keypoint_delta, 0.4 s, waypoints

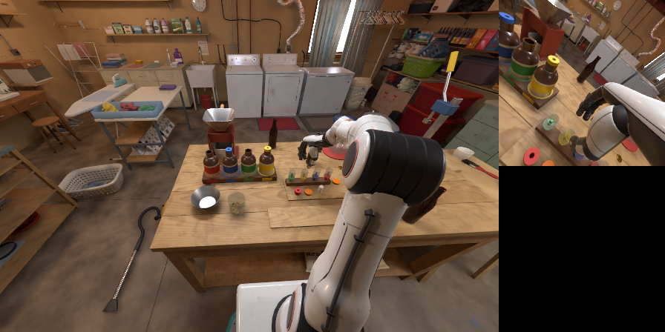R 302 566 679, 0 100 1, -22 -1 97, 49, tips 21 32 176, 33 101 178, 9 102 178, -14 57 94, -30 55 84. Base. Camera 748, 0 66 75, 100 0 0

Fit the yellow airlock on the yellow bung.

R510526497502499493499500502t500500500i500500500m500500500r500500500l500500500 B500500500
